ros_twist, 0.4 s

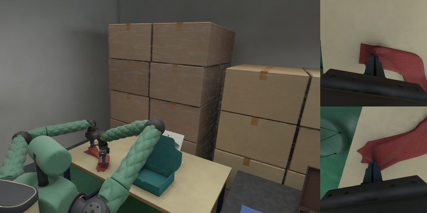R 678 41 59, 0 0 -100, 94 33 0, 2. L 891 264 60, 0 0 -100, -27 -96 0, 4. Base. Camera -570 -637 926, 94 19 -28, 21 -98 5

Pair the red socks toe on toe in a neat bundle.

right_twist: {linear: {x: -0.025, y: 0.023, z: -0.084}, angular: {x: 0.00, y: 0.00, z: 0.00}}
right_gripper: {position: 0.000}
left_twist: {linear: {x: -0.024, y: 0.025, z: -0.084}, angular: {x: 0.00, y: 0.00, z: 0.00}}
left_gripper: {position: 0.000}
cmd_vel: {linear: {x: 0.000, y: 0.000}, angular: {z: 0.000}}
